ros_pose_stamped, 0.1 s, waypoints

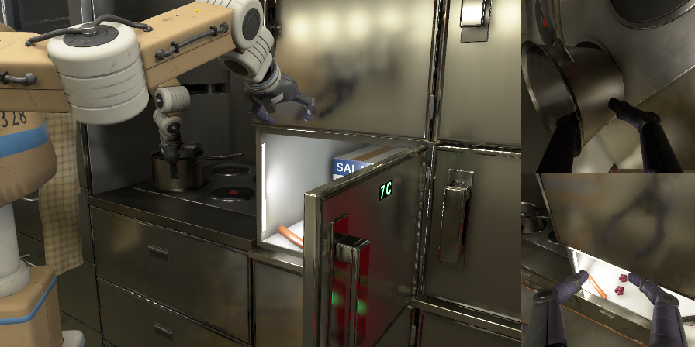R 592 -19 1182, 44 73 -53, 89 -43 15, 58, tips 0 -38 146, 0 37 146. L 343 536 954, 3 61 -79, -4 -79 -61, 0, tips 0 7 145, 0 -9 145. Camera 408 -877 1275, 14 96 -23, 99 -15 -1
right_pose: {position: {x: 0.5922, y: -0.0190, z: 1.1820}, orientation: {x: -0.720, y: -0.496, z: -0.442, w: 0.202}}
right_gripper: {position: 0.0584}
right_thumb: {thumb_x: 0.0000, thumb_y: -0.0378, thumb_z: 0.1464}
right_index: {index_x: 0.0000, index_y: 0.0371, index_z: 0.1465}
left_pose: {position: {x: 0.3433, y: 0.5359, z: 0.9535}, orientation: {x: -0.946, y: 0.024, z: -0.007, w: 0.323}}
left_gripper: {position: 0.0000}
left_thumb: {thumb_x: 0.0000, thumb_y: 0.0074, thumb_z: 0.1449}
left_index: {index_x: 0.0000, index_y: -0.0092, index_z: 0.1448}

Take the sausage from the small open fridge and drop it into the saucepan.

right_pose: {position: {x: 0.5919, y: -0.0197, z: 1.1826}, orientation: {x: -0.720, y: -0.496, z: -0.442, w: 0.203}}
right_thumb: {thumb_x: 0.0000, thumb_y: -0.0379, thumb_z: 0.1465}
right_index: {index_x: 0.0000, index_y: 0.0375, index_z: 0.1468}
left_pose: {position: {x: 0.3482, y: 0.5352, z: 0.9735}, orientation: {x: -0.945, y: 0.024, z: -0.007, w: 0.326}}
left_thumb: {thumb_x: 0.0000, thumb_y: -0.0168, thumb_z: 0.1295}
left_index: {index_x: 0.0000, index_y: 0.0246, index_z: 0.1223}
